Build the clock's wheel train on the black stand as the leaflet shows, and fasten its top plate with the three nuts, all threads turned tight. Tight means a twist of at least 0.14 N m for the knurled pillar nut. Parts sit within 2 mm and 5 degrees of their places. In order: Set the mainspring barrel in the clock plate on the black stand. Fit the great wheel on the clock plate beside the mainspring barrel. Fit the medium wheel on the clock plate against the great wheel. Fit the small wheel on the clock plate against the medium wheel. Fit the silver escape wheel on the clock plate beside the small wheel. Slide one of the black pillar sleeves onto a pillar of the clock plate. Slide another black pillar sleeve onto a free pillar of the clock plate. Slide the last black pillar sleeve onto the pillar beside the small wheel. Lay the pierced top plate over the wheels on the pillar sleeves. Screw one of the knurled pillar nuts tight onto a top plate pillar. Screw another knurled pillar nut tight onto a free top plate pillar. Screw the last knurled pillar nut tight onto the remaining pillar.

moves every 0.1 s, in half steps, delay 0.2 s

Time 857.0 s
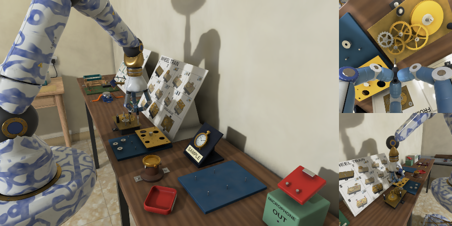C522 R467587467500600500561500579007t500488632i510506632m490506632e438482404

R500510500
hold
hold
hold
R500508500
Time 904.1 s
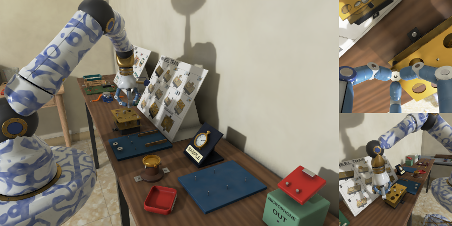C522 R453593495500600500433500426014t500485632i513508633m487507633e452499419

Rt500502498i495497497m504498497
Rt500504498i494497496m504498496
Ri495497497
Ri494496497m505498497
R500502500500508500500t500504498i494496496m506497496
R502502501500548500500i493495496
R502504501500590500500t500505497i492495495m507496495
R502504501500610497500
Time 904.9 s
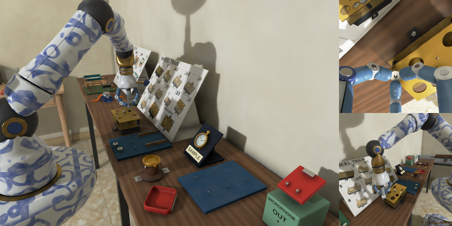C522 R453593495499600500417500444013t500485632i513507633m488507632e451498419

R503504500500614497500
R503502500500614500500
R501502498500616500500
R500502500500616500500
R500504500500614500500
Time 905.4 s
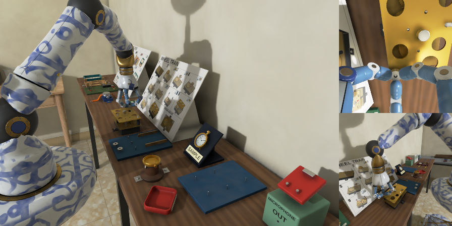C522 R453593495500600500411500546013t500485632i513507633m488507632e443495422

R500504500501614498500
R500502500501616498500i491497495m506495496
R500502500500616500500
R500504500500614500500
R500504500500614500500
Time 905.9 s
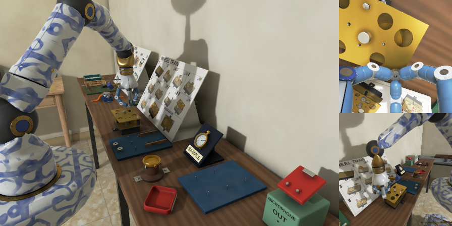C522 R453593495500600500488500599013t500485632i513507632m488507632e436493424

R500504500500616500500
R500504500500616500500e467498515
R499504502498614499500
R499504502498614499500
R499504502501616498500
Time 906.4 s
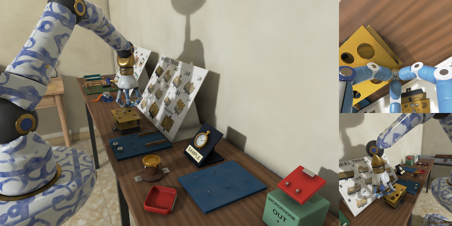C522 R454593495500600500581500558013t500485632i513507632m488507632e428493427

R499504502501616498500
R500504503500614500500
R500504503500614500500
R500504503498616499500
R500504503498614499500
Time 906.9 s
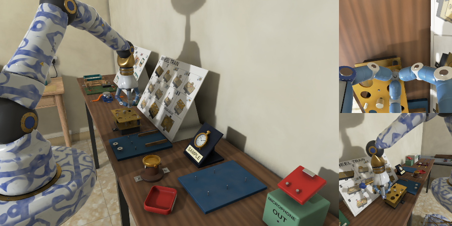C522 R454593495499600500585500447013t500485632i512508632m487507632e421493430

R500504503501614498500
R500504503501614498500
R500504503498616499500
R500504503498616499500
R500504503501606498500
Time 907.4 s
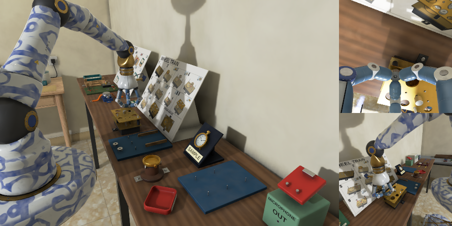C522 R453593495500600500504500400013t500485632i512508632m487507632e415495433

R500504503501568498500
hold
hold
hold
R502504501t500503498i496498497m503497498
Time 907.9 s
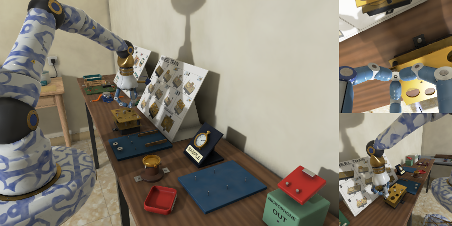C522 R453593495500600500455500411013t500485632i512508632m487507632e411496435

R502504501500490500500t500501500i499500500m501500500
R502504501500452500500t500499500i501500500m499501500
R502504501500410500500t500498500i502501500m499501500
R500504500500390500500t500497500i503501500m498502500
R500502500500384500500t500496500i503501500m497502500
R500498500500386500500t500496500i504502500m495503500
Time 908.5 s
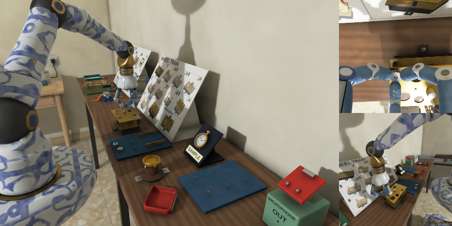C522 R453593495500600500509500400016t500484632i514509632m486508632e415495433

R500498500502388501500i503501500m496502500
R500500500500386503500
R501500498500386500500
R500498500500388500500
R500498500500386500500
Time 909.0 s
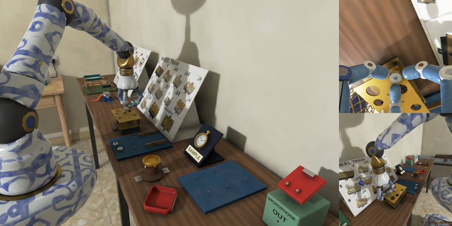C522 R454593495500600500592500461025t500480632i517511632m481510632e422493430

R502500501499386502500m501500500
R500500500499388502500
R501500498502388501500
R501500498502386501500
R500500500499386502500
